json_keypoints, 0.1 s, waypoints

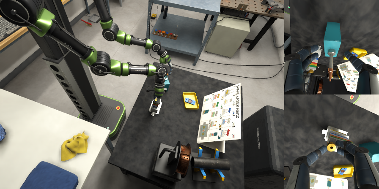R 602 -36 168, -3 3 -100, -40 92 4, 22, tips 0 -20 144, 12 18 146, -12 20 146. L 590 248 142, 24 -44 -87, 87 49 0, 67, tips 0 43 146, 12 -41 146, -12 -42 146. Base. Camera 664 -604 1054, -16 53 -83, 94 34 4
{"right": {"points": [604.7, -39.7, 288.3, 610.1, -54.9, 167.5, 593.2, -16.1, 169.3], "thumb": [0.0, -20.3, 143.5], "index": [11.5, 18.3, 145.6], "middle": [-11.5, 20.1, 145.7]}, "left": {"points": [561.0, 300.8, 245.7, 628.3, 269.9, 141.7, 552.1, 227.0, 141.9], "thumb": [0.0, 42.9, 145.8], "index": [11.5, -41.4, 146.5], "middle": [-11.5, -41.9, 146.5]}, "base": [0.0, 0.0, 0.000]}

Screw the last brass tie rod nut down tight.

{"right": {"points": [606.4, -36.9, 288.0, 622.7, -41.3, 167.4, 581.8, -29.6, 168.9], "thumb": [0.0, -19.4, 143.0], "index": [11.5, 18.4, 145.5], "middle": [-11.5, 20.6, 145.7]}, "left": {"points": [561.8, 300.7, 245.8, 629.3, 270.6, 141.5, 552.7, 227.0, 141.8], "thumb": [0.0, 43.2, 145.8], "index": [11.5, -41.8, 146.5], "middle": [-11.5, -42.5, 146.4]}}
